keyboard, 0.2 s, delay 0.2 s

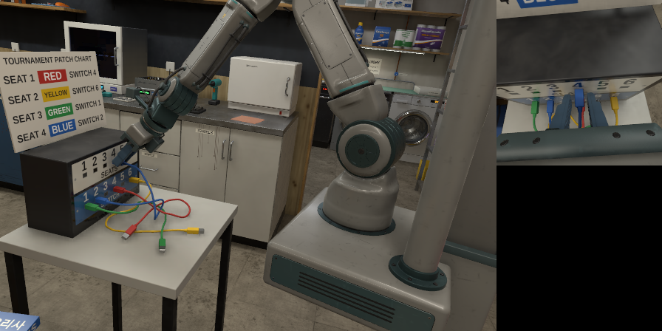R -284 308 842, -62 77 13, 23 2 97, 24. Base. Camera 453, 3 33 94, 100 -10 0

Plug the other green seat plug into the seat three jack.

> d14 r12 s6 q3 l2
